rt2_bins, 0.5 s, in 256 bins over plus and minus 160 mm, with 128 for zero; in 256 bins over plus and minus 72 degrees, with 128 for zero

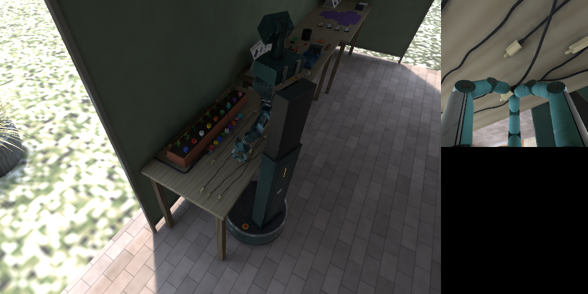R 90 121 861, -6 7 -100, -75 -67 0, 11, tips 0 -19 137, 8 5 135, -11 6 135. Base. Camera -680 911 2154, 53 -43 -73, -63 -77 -1

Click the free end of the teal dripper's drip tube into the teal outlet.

0 130 135 135 121 133 113 255 128 130 127 125 126 126 131 126 125 128 128 128
